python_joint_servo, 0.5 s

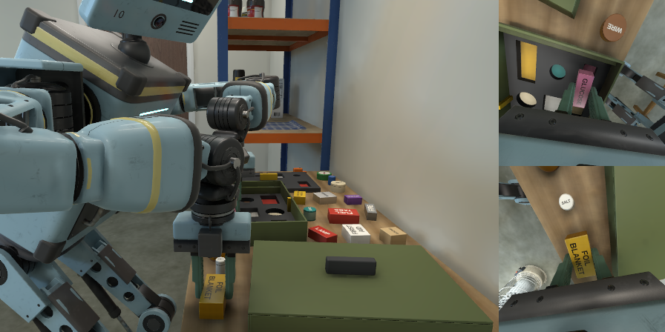R joints 118 73 -98 132 83 -83 -35, 381 -313 26, 0 0 -100, 100 9 0, 35. L joints 126 4 -96 109 93 -84 30, 358 -55 68, 1 1 -100, -97 -26 -1, 25. Torso joints 353. Base. Camera 491 -792 341, -11 97 -23, 99 12 1
right.servo_j([2.064, 1.266, -1.703, 2.299, 1.441, -1.448, -0.619])
right.gripper.move(0.035)
left.servo_j([2.197, 0.069, -1.673, 1.908, 1.619, -1.463, 0.520])
left.gripper.move(0.025)
torso.move(0.353)
base.move(0.000, 0.000, 0.000)

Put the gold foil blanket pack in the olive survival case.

right.servo_j([2.065, 1.267, -1.703, 2.300, 1.441, -1.447, -0.619])
right.gripper.move(0.033)
left.servo_j([2.165, 0.048, -1.698, 1.909, 1.578, -1.441, 0.495])
left.gripper.move(0.023)
